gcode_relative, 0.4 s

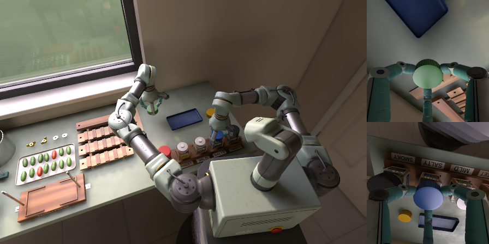R 385 19 100, 5 -4 -100, 10 99 -3, 52, tips 0 -33 139, 29 18 138, -29 18 138. L 603 330 88, 0 0 -100, -99 -12 0, 52, tips 0 34 139, 29 -17 137, -29 -18 138. Base. Camera -214 261 929, 64 -8 -76, -11 -99 1

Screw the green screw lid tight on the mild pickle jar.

T1 G91 G1 X0.0 Y0.0 Z1.2 A-0.6 B0.7 C10.3 S59.4
T1 M100 (thumb) 0.0 -13.7 8.6
T1 M100 (index) 14.4 8.0 9.4
T1 M100 (middle) -12.8 8.2 9.2
T2 G91 G1 X0.0 Y0.0 Z0.0 A0.0 B0.0 C0.0 S36.9
